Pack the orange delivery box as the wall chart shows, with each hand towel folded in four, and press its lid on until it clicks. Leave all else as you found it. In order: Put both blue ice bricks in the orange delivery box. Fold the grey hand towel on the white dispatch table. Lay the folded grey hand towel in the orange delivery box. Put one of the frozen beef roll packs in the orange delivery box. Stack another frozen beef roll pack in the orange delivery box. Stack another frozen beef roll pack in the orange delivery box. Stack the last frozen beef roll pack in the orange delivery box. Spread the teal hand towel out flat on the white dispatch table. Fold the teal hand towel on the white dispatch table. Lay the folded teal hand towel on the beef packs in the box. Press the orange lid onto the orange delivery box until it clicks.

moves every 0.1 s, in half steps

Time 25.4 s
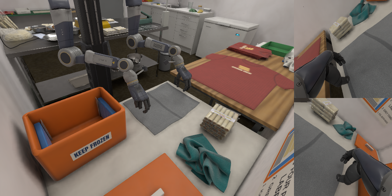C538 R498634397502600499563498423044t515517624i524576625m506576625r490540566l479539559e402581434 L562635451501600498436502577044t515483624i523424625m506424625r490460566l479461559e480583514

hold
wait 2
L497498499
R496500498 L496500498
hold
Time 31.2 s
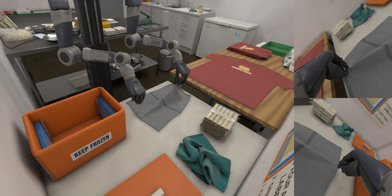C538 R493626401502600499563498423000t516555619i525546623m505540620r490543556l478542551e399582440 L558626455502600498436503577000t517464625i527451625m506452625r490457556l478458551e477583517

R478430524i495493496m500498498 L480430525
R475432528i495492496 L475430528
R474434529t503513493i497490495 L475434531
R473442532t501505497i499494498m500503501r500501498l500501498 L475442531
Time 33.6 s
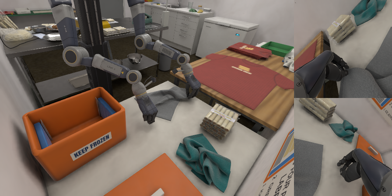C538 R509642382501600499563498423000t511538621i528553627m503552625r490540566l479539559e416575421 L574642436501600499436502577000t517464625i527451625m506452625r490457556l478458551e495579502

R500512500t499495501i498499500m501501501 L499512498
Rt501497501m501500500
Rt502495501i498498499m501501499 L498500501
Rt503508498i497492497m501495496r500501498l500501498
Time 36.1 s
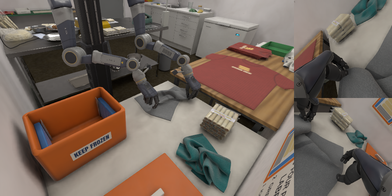C538 R509637409502600499577498436044t515517625i524576625m507576625r491540566l479539560e409580430 L574643436501600498436502577000t517464625i527451625m506452625r490457556l478458551e496579501

hold
R499508498
R499520498
R497530499e503498491
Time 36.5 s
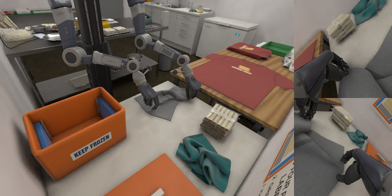C538 R510640409502600499577498436044t515517625i524576625m507576625r491540566l479539560e410580430 L574643436501600498436502577000t517464625i527451625m506452625r490457556l478458551e496579501

R500536500
R499530498
R498518501
hold
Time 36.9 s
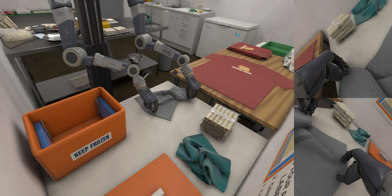C538 R510645409502600499577498436044t515517624i524576625m507576625r491540566l479539560e411579429 L574643436501600498436502577000t517464625i527451625m506452625r490457556l478458551e496579501

R498502501
Rt500504500i500497500m500496500
Rt500505500i500495500m500495500
Rm500495500
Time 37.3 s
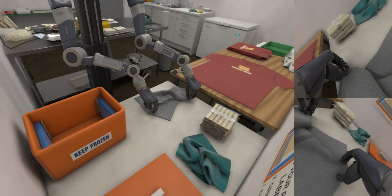C538 R510645409502600499577498436038t515520624i524573625m507573625r491540566l479539560e411579429 L574643436501600498436502577000t517464625i527451625m506452625r490457556l478458551e496579501

Rt500505500i500495500m500495500
Rt500505500i500495500m500495500
Ri500495500m500495500
Rt500505500i500495500m500495500
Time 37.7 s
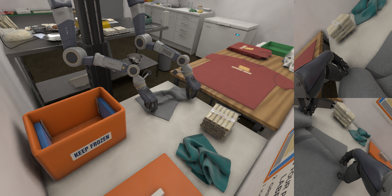C538 R510645409502600499577498436028t515524625i524567625m507567625r491540566l479539560e411579429 L574643436501600498436502577000t517464625i527451625m506452625r490457556l478458551e496579501

Rt500505500i500495500m500495500
Rt500506500i500495500m500495500
Rt500506500i500495500m500494500
Rt500506500i500495500m500494500
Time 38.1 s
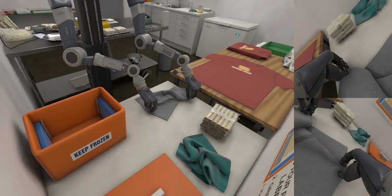C538 R510645409502600499577498436017t515529625i524561626m507560626r491540566l479539560e411579429 L574643436501600498436502577000t517464625i527451625m506452625r490457556l478458551e496579501

Rt500506500i500495500m500494500
Rt500507500i500494500m500494500
Rt500507500i500494500m500494500
Rt500508499i500494499m500494499
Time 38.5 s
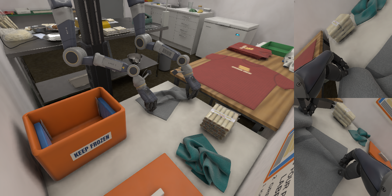C538 R510645409502600499577498436008t515533626i524556626m507555626r491540566l479539560e411579429 L574643436501600498436502577000t517464625i527451625m506452625r490457556l478458551e496579501

Rt500505499i500493499m500493499
Rt500504499i500493499m499492499
Ri499493499m499497499
Rt500507498i499496499m499496498
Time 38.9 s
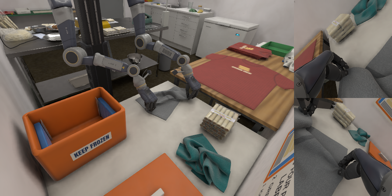C538 R510645409502600499577498436005t515532626i525552626m506553627r491540566l479539560e411579429 L574643436501600498436502577000t517464625i527451625m506452625r490457556l478458551e496579501

Rt501519494i497493497m499492495r500500499l500500499
Rt503529489i496489495m499486493r500500497l500500497
Rt504537484i495486493m498482490l501500497
Rr500500497
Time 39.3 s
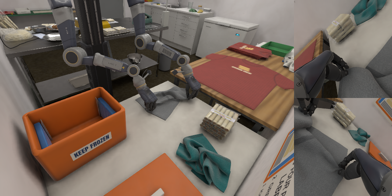C538 R510645409502600499577498436003t515532626i524549625m508551626r491540563l479539557e411579429 L574643436501600498436502577000t517464625i527451625m506452625r490457556l478458551e496579501

Rt504538484r499500497l501501497
Rm497483490
Rr500500497
Rr500501497l500500498
R496502501l500500498
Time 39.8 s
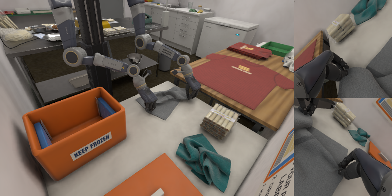C538 R510645409502600499577498436002t515533626i525549625m507551627r490540559l479540554e411579429 L574643436501600498436502577000t517464625i527451625m506452625r490457556l478458551e496579501

R492492498500502500500r500501497l500500498 L496492505
R487480499500508500500l500501498 L493480512500502500500
R482458498500514500500r500501498 L489462524
R473438496500518500500 L486446533500502500500
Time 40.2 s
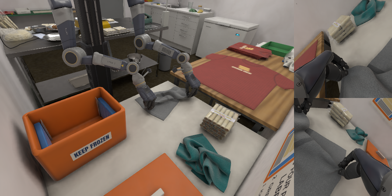C538 R508640408502600499573498431002t514533626i525548625m507551627r490542557l478541551e409580431 L573639438501600498437502577000t517464625i527451625m506452625r490457556l478458551e493580504

R468428495500520500500r499501499l500501499 L482436538500502500500
R469428496500520500500r499501499 L480434539500504500500
R468432499500516500500 L476436540
R466436503500510500500r500501500 L469438540
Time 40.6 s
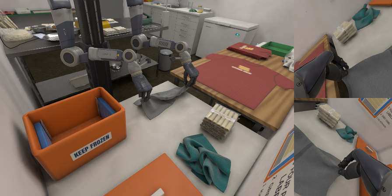C538 R501625408502600499562498422002t514533626i525548625m507552627r490543556l478542551e405581434 L569625447502600498438503579000t517464625i527451625m506452625r490457556l478458551e488582509

R464436507 L464440540500502500500
R463438510 L462440541
R463440510 L461440542
R464444511500502500500 L461442542
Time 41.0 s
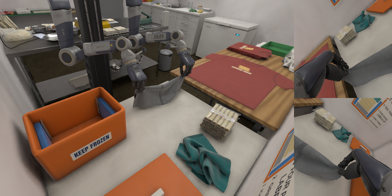C538 R494611409502600499561498421002t514533626i525548625m507552627r490543556l478542550e401582439 L561611456502600498439503579000t518464625i527451625m506452625r490457556l478458551e481583514

R464456514500500500500 L460454541
R462468515 L457468540
R463484517499496503500m498482490 L456486538501496502500
R465498520498494501500 L456498536501494502500
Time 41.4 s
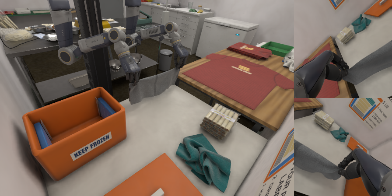C538 R486604413502600499562498421002t514533626i525548625m506552627r490543556l478542550e396583445 L552604464502600498438503578000t518464625i527451625m506452625r490457556l478458551e473583519

R472504516500496500500 L465502527500496500500
R480504510 L476502518
R491502504500498500500 L489502509500498500500
hold
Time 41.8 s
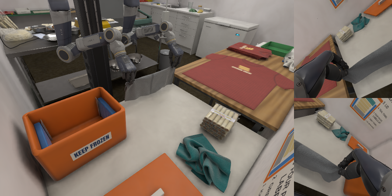C538 R482605415502600499563498423002t514533626i525548625m506551627r490543556l478542550e392583451 L546605469502600498436503577000t517464625i527451625m506452625r490457556l478458551e467582524

hold
hold
hold
hold
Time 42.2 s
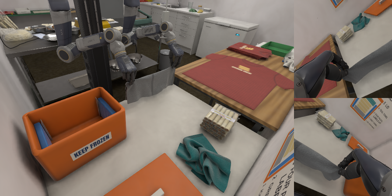C538 R482605415502600499564498423002t514533626i525548625m506551627r490543556l478542550e392583451 L547605469502600498436502577000t517464625i527451625m506452625r490457556l478458551e467582524

hold
R502506496 L502506496
R508516487 L508516487
R520526475 L520526475
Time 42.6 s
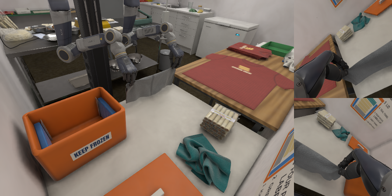C538 R483607414502600499564498423002t514533626i525548625m506551627r490543556l478542550e393583450 L547607467501600498436502577000t517464625i527451625m506452625r490457556l478458551e468582523

R529532464 L529532464
R538532452 L539532453
R543530446 L543530446
R545532444 L544532443
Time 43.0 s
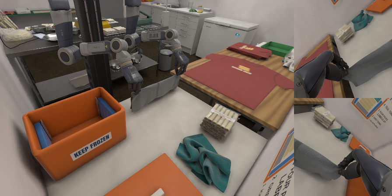C538 R491614404501600499564498423002t514533626i525548625m506551627r490543556l478542550e399583441 L556614457501600498436502577000t517464625i527451625m506452625r490457556l478458551e476583517

R545538444e534488442 L545536444
R543544448e532486446 L543542448
R539548451e532486453 L539548451
R534552457 L535552455
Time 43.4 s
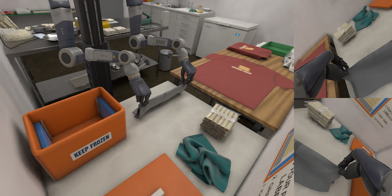C538 R501624392501600499564498423002t514533626i525548625m506551627r490543556l478542550e406580429 L566624445501600499436502577000t517464625i527451625m506452625r490457556l478458551e486582510

R530554461 L531554460
R527554468 L525554469
R521552474 L520552475
R515546483 L514546481
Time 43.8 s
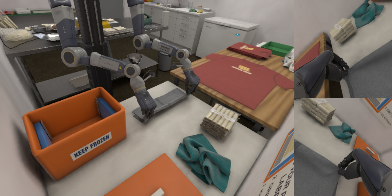C538 R507636384501600499564498423002t514533626i525548625m506551627r490543556l478542550e413577423 L572636438501600499436502577000t517464625i527451625m506452625r490457556l478458551e493580504

R510540489 L510536489
R506528494 L506526494
R501516497 L501516497
L500506500
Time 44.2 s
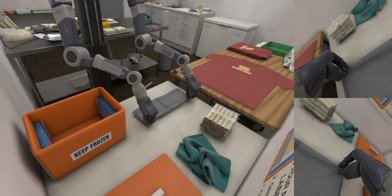C538 R509643382502600499564498423002t514533626i525548625m506551627r490543556l478542550e416575422 L574643435502600498436502577000t518464625i527451625m506452625r490457556l478458551e496579502

R497502502
hold
hold
R499490498 L500488500
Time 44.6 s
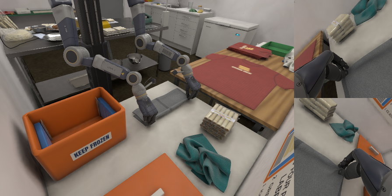C538 R509643382502600499564498423002t514533626i525548625m506551627r490543556l478542550e416575422 L574643435502600498436502577000t518464625i527451625m506452625r490457556l478458551e496579502

R501474497 L501474497
R503454493 L503454493
R506438491 L505438492
R507428488 L508426490
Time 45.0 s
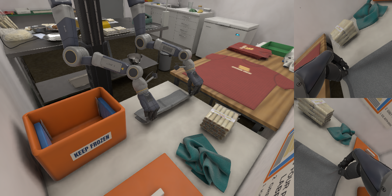C538 R511632380502600499564498423002t514533626i525548625m506551627r490543556l478542550e416575421 L575632434502600498436502577000t518464625i527451625m506452625r490457556l478458551e496579501

R508424487 L510424489
R512422485 L510424486
R512424485e515480471 L512424485
R511426483 L512426485
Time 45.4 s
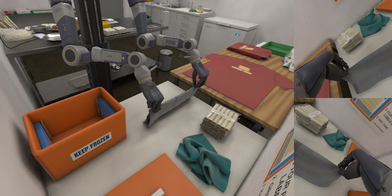C538 R513615377502600498564498423002t514533626i525548625m506551627r490543556l478542550e418572417 L578615431502600498436503577000t518464625i527451625m506452625r490457556l478458551e499577498

R509432485 L512432485
R508448487 L508448487
R506464491 L506464491
R502484496 L502482496
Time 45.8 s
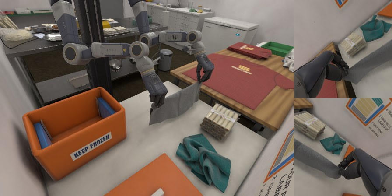C538 R516606374502600499564498423002t514533626i525548625m506551627r490543556l478542550e421569413 L580606428502600498436502577000t518464625i527451625m506452625r490457556l478458551e504574495

R498500501 L500498500
R491512508 L493512507
R483520518 L483520518
R472526530 L471526533
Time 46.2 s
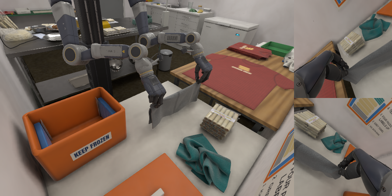C538 R513609377502600499564498423002t514533626i525548625m506551627r490543556l478542550e420570414 L578609430502600498436502577000t518464625i527451625m506452625r490457556l478458551e502575496

R462528544 L463528546
R454530554 L456530553
R451530556 L452530558
R452534555 L453534557
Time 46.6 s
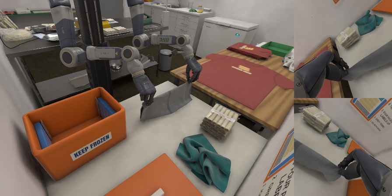C538 R504616388502600499564498423002t514533626i525548625m506551627r490543556l478542550e411577424 L569616442502600498436503577000t518464625i527451625m506452625r490457556l478458551e491581505

R456540553 L456540553
R459546551 L458546549
R461550547 L460550548
R463554543 L463552543
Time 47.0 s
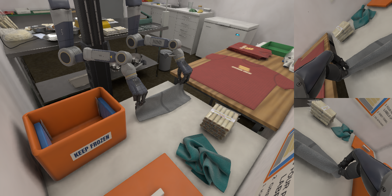C538 R495626399502600499564498423002t514533626i525548625m506551627r490543556l478542550e401582436 L560626453502600498436503577000t517464625i527451625m506452625r490457556l478458551e480583515

R467554538i495487494 L469554537
R473552532 L475554531
R479550526 L479550526
R485544517 L484542520
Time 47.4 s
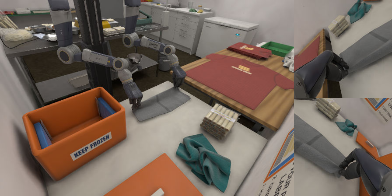C538 R490638406502600499564498423002t512533626i520549625m506550627r490543556l478542550e396583445 L555638459502600498436502577000t518464625i527451625m506452625r490457556l478458551e473583520

R489536512 L488536515
R493526507 L493526507
R493516504 L495516503
L497506502
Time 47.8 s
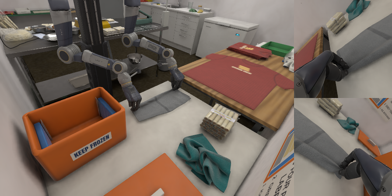C538 R489643407502600499564498423002t512533626i520549625m506550627r490543556l478542550e395583447 L554643460502600498436503577000t518464625i527451625m506452625r490457556l478458551e471583521

R497504502
hold
hold
hold
R497488502 L498488504
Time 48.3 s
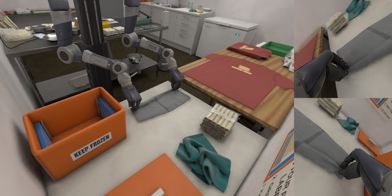C538 R489643407502600499564498423002t512533626i520549625m506550627r490543556l478542550e395583447 L553643460502600498436502577000t518464625i527451625m506452625r490457556l478458551e471583521

R493472504 L496470505
R492450505 L495448508
R491430508 L492430510
R488420510 L490422514
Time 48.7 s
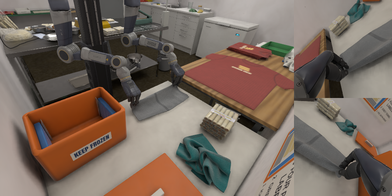C538 R488633408502600499564498423002t512533626i520549625m506550627r490543556l478542550e393583450 L552633462502600498436503577000t518464625i527451625m506452625r490457556l478458551e469582522

R485418514 L488420515
R484420515 L486418519
R483422518 L484420520
R481430519 L484430520
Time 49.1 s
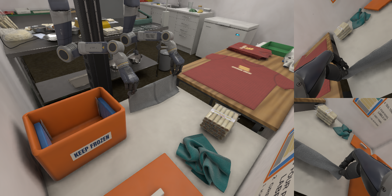C538 R485615411502600499564498423002t512533626i520549625m506550627r490543556l478542550e392583451 L549615465502600498436503577000t518464625i527451625m506452625r490457556l478458551e468582524

R481442519 L484442520
R483462518 L484462520
R485480517 L486480519
R487492513 L488490515
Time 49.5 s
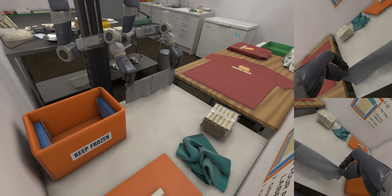C538 R481606415502600499564498423002t512533626i520549625m506550627r490543556l478542550e391583453 L546607469502600498436503577000t518464625i527451625m506452625r490457556l478458551e466582524

R491498508 L492496510
R495498503
R498498501
hold
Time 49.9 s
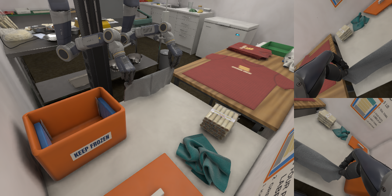C538 R480606416502600499564498423002t512533626i520549625m506550627r490543556l478542550e390583454 L545606470502600498436502577000t518464625i527451625m506452625r490457556l478458551e465582525

hold
hold
hold
hold
